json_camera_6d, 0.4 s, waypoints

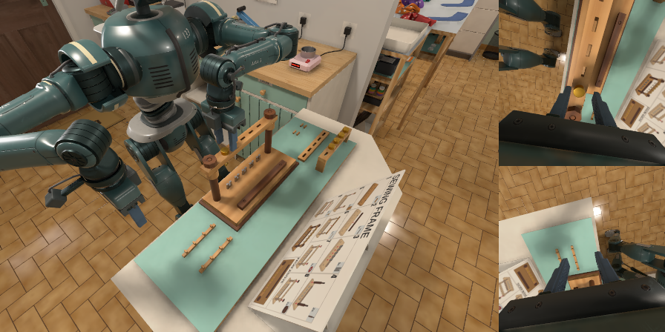R -258 106 546, 2 68 74, -78 -45 43, 48. L -64 -66 692, 2 68 74, 78 45 -44, 40. Base. Camera 712, -2 -68 -74
{"right": {"position": [-0.258, 0.106, 0.546], "rotation": [-0.626, 0.581, -0.520, -0.779, -0.452, 0.434], "gripper": 0.048}, "left": {"position": [-0.064, -0.066, 0.692], "rotation": [0.628, -0.582, 0.517, 0.778, 0.451, -0.439], "gripper": 0.040}, "base": [0.000, 0.000, 0.000]}

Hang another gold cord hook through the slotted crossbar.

{"right": {"position": [-0.258, 0.105, 0.546], "rotation": [-0.626, 0.580, -0.521, -0.780, -0.452, 0.434], "gripper": 0.048}, "left": {"position": [0.071, -0.090, 0.745], "rotation": [0.629, -0.582, 0.516, 0.777, 0.452, -0.438], "gripper": 0.040}, "base": [0.000, 0.000, 0.000]}
